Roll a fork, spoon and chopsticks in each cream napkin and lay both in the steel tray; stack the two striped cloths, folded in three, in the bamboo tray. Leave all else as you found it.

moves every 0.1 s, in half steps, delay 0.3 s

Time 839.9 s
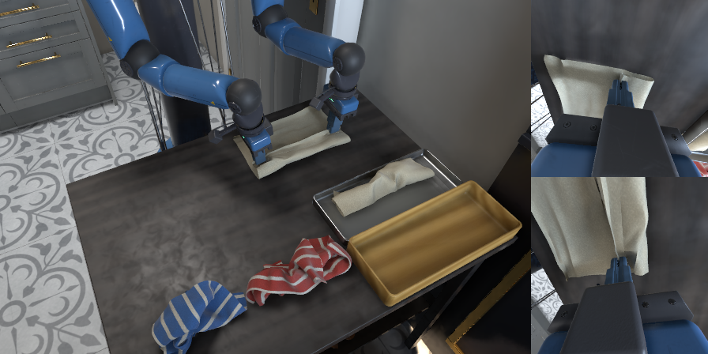C550 R498697431512598514547507412002e426646469 L549698460496600506545507411002e506650522

R498502508 L497504505
R495504509 L496504507
R495504509500500500512 L496504507500500500512
R496504507
hold
R500500500 L500500500
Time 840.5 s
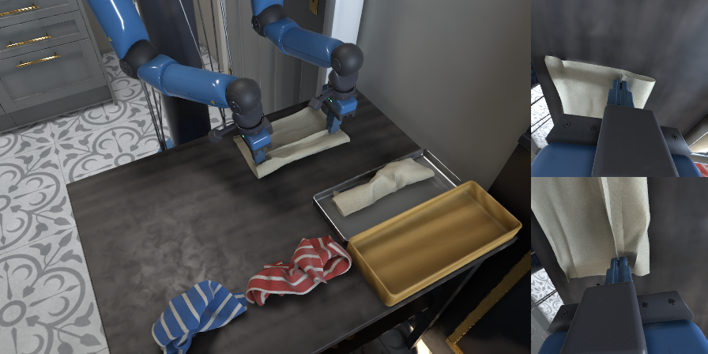C550 R498697432512598514546507412002e425646469 L548699461497600506545507411002e505650523

hold
hold
hold
hold
hold
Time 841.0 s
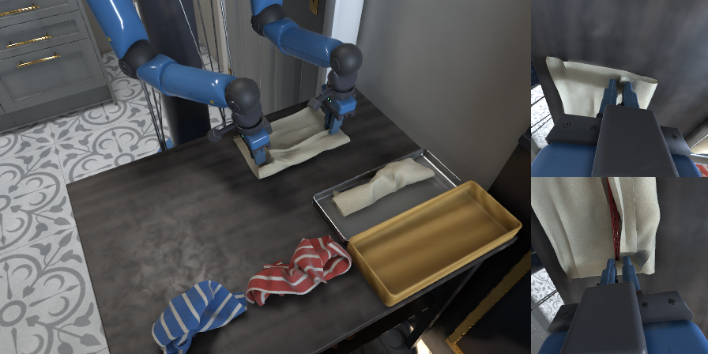C550 R497698433512598514547507412014e424647470 L548699462497600506545507411014e505650524

hold
R499500502 L499500502
R495502509498500499500 L495500509
R491502518496500498500 L492500516496500498500
R489502521496500498500 L490500520
R489500521495502497500 L490498520496500498500
R490484520493502496500 L493482519493500496500
R492468516495502497500 L495468518493500496500
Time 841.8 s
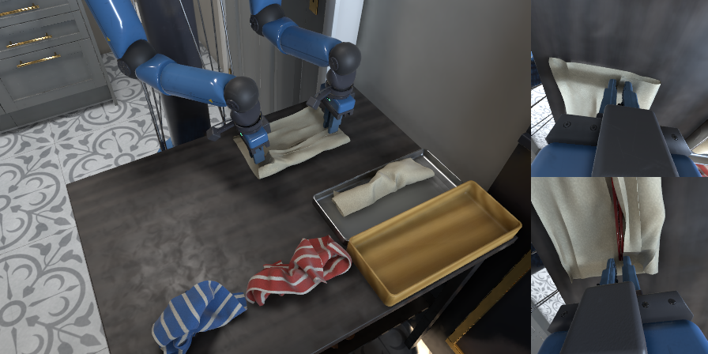C550 R497698434512598513547506412014e423647472 L548699463497600506545506411014e503650526

R495474509497500496500 L496476512496500498500
hold
R500500500500500500500
hold
R498500504499500502508 L498498504500500500508
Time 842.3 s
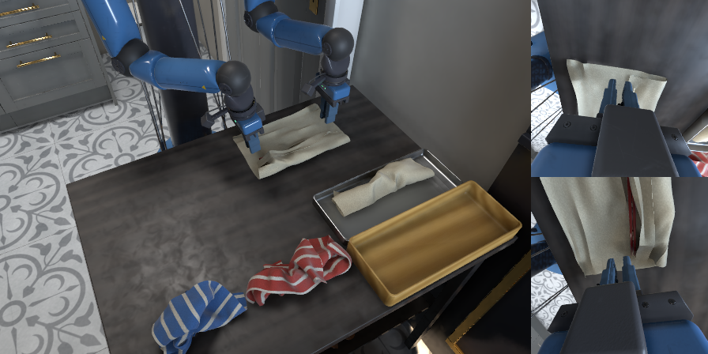C550 R494694440516598508546500411014e417649476 L545694468500600500545500411014e499651532

R488496528496500507500 L491494527
R478494552495500511500 L484492550
R476496555495500511500 L481496555
R478502547495500509500 L482500549
R484506537 L486504540
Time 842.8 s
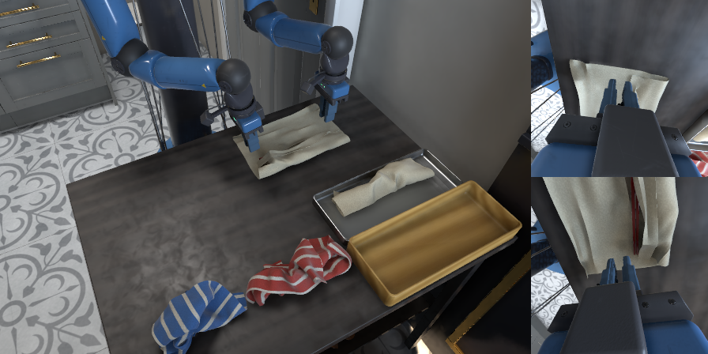C550 R493694442513599507546500411014e417649477 L545694470500600500545500411014e498651534

R489506526500500504500 L488506532
R491506518 L492506521
R495502511 L494502512
L497500505
hold
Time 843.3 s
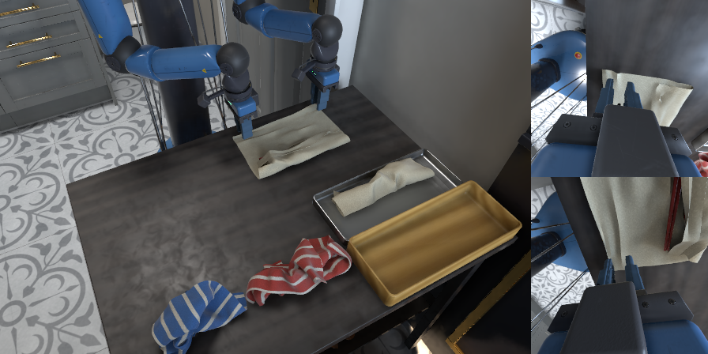C550 R488694454506600503546500411022e412650482 L540694483500600500545500411022e490650543

hold
hold
R500510496496500503500 L496508500
R497520492495500506500 L491518500
R496522491496500507500 L490520502
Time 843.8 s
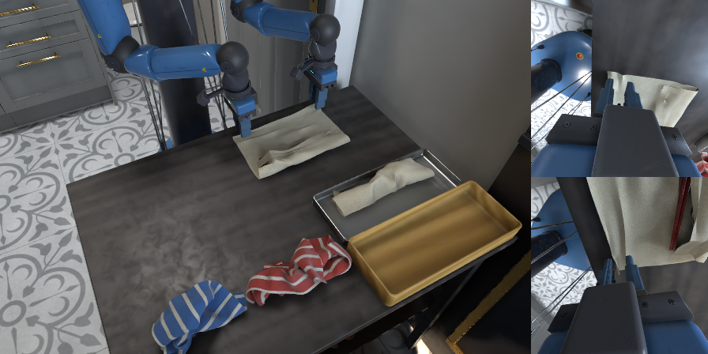C550 R487694455506600503546500411022e411650482 L539695485500600500545500411022e489650545

R497518492497500505500 L492518503
R498514495498502504500 L496512500
R499508497 L496506498
R498502499499500502500
R498500499
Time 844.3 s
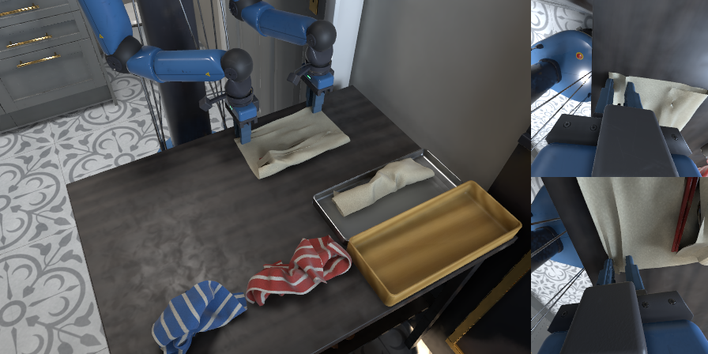C550 R487699453501600500545500411022e412650482 L537699485500600500545500411022e488650546

R500500500
hold
L500500500
L500502500
R500502500 L500504500
L500506500
L500506500
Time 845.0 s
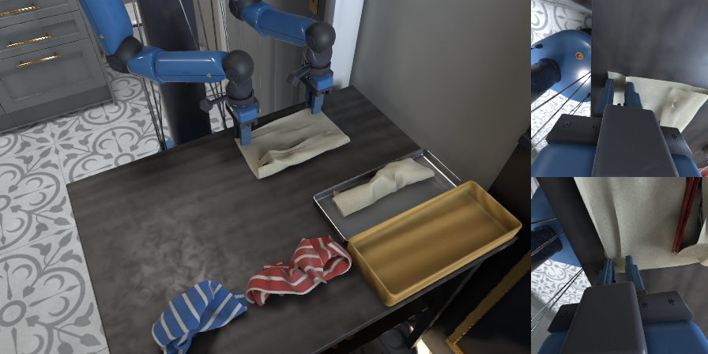C550 R486700453500600500545500411022e412650482 L537700485500600500545500411022e488650547

L500504500
R500500500500500500497 L500504500498500499497
R500502500 L500506500
hold
L500504500500502500497
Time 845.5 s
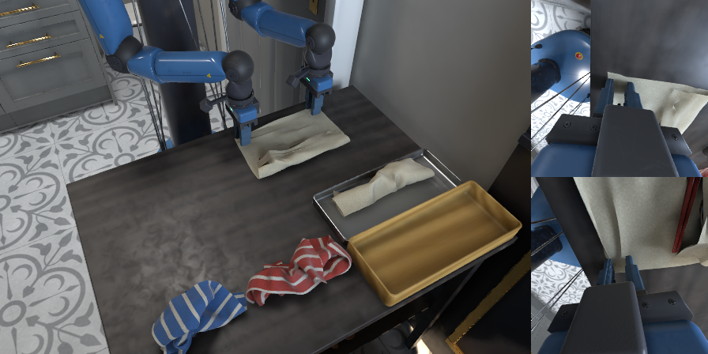C550 R486700453500600500545500411022e412650482 L537701485500600500545500411022e488650547

hold
R500502500500500500497 L500504500500500500500
hold
hold
R500502500500500500497 L500506500500500500497
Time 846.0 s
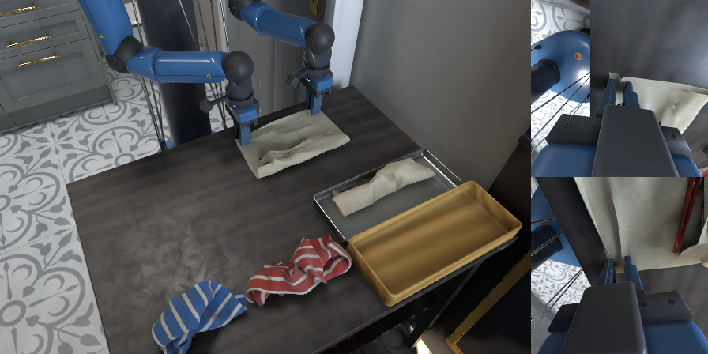C550 R486700453500600500545500411019e412650482 L537701485501600500545499411017e488650547

hold
R501502498500500500497 L500504500500500500497
hold
R500500500500500500497 L500504500500500500497
hold
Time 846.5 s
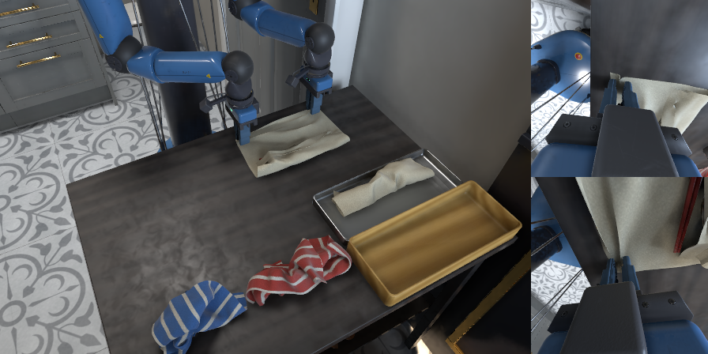C550 R486700453500600500545500411014e412650482 L537701485501600500545500411014e488650547

R500502500500500500497 L500506500500500500497
hold
hold
L500504500
hold
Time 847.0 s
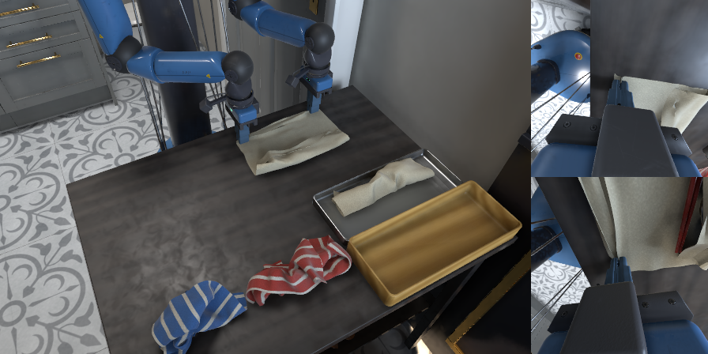C550 R486700453501600500545499411002e412650482 L537701484501600500545499411002e488650547

R500502500499500502507
hold
hold
R500502500502500501500
hold
hold
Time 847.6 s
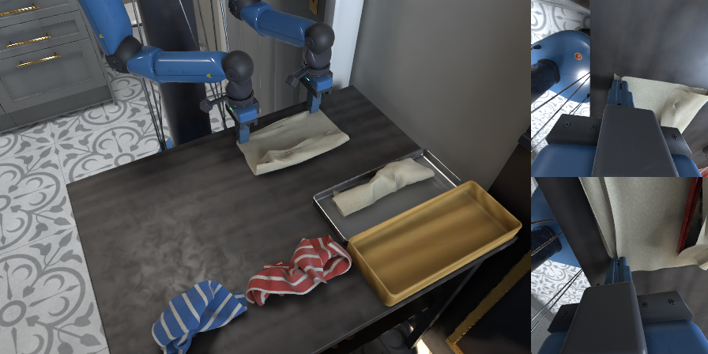C550 R486700453500600499545499411002e412650482 L537701484501600500545499411002e488650547

R499490497501500498500 L503490499
R501478494502500496500 L504476497501500503500
R504470493502500496500 L505466494
R504466493500498496500 L506462492498500499500
R504464488497500492500 L508460488495500497500
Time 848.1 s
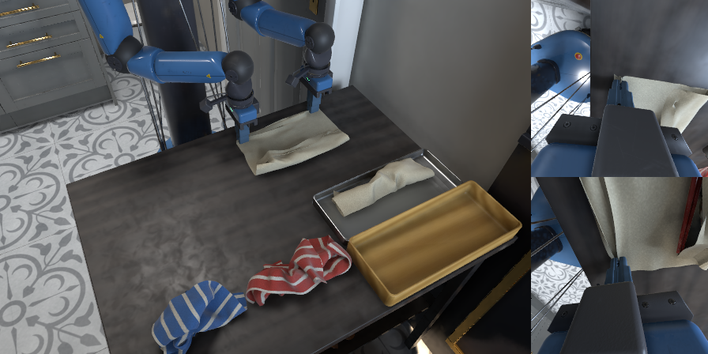C550 R486700453501600500545500411002e412650482 L537700484501600500545500411002e488650547

R506460483496500491500 L509456482493500496500
R510460480494500490500 L512454477493500496500
R512460477494502490500 L514456473491500495500
R515462471494502490500 L516460468491500495500
R516466468494500490500 L521462463491500495500
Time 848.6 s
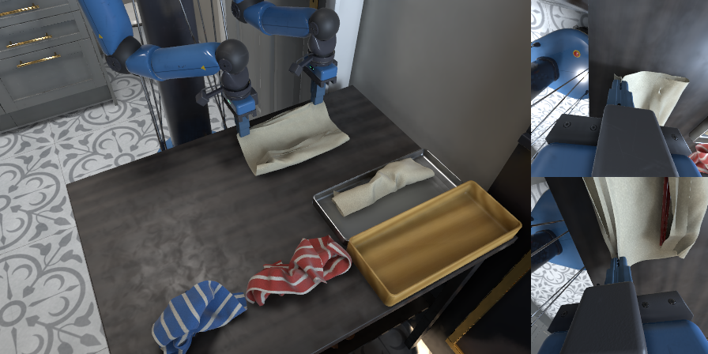C550 R488690450507600499545496411002e412650481 L539689481501600496545496411002e490650544

R518470464494500490500 L523466460491500495500
R519474463494502490500 L522470457493500496500
R517480462496502491500 L523476455493500496500
R518484460496500491500 L523482455493500496500
R519488463496500494500 L521488459495500497500
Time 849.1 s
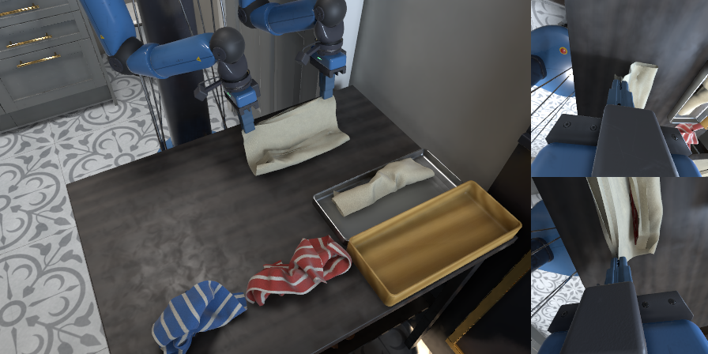C550 R492680442517598494544487411002e415650479 L544678472505599488545487412002e495651537

R516490468496502495500 L519490463495500497500
R511494479497502496500 L514494473
R505498489499500497500 L507496486
L502498496498500499500
hold
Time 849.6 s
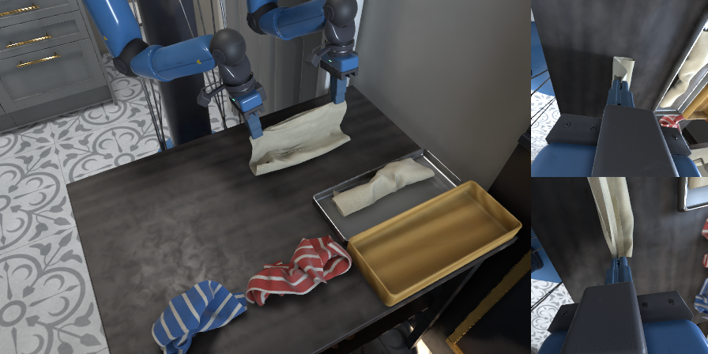C550 R497676432523597491542481411002e419649475 L549674461508598483544481412002e502651528

hold
hold
hold
R506502483 L510502480503500499500
R514504469502500501500 L519504463504498500500
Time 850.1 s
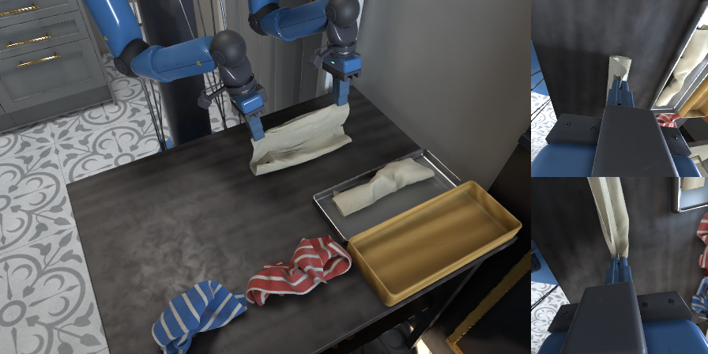C550 R498676430525596490541480411002e420648475 L551673459509598481544480413002e503651527

R518508464505500503500 L523506455504498502500
R518512464504500505500 L522512457504500502500
R518516464504498505500 L521518459505500503500
R517520466505498503500 L520522461507500504500
R516522468507500504500 L519526463508500502500
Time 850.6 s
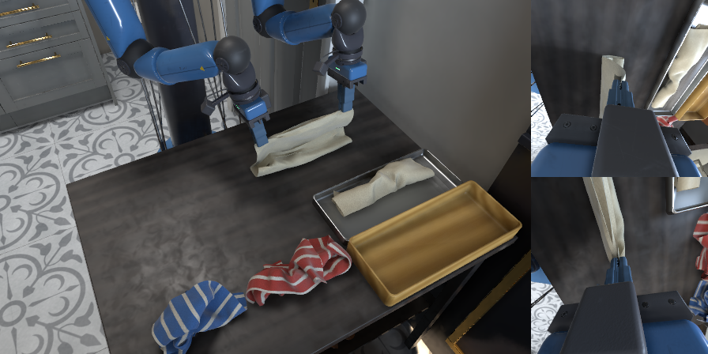C550 R500677425524597492542482411002e424647471 L554674452508598484545482413002e507649521

R514526469507500504500 L517530466508500502500
R512532472507498504500 L515534470507500504500
R513534475507498504500 L516538472507500504500
R511534479507498504500 L514540478507500504500
R508534484507498504500 L510538480505500503500
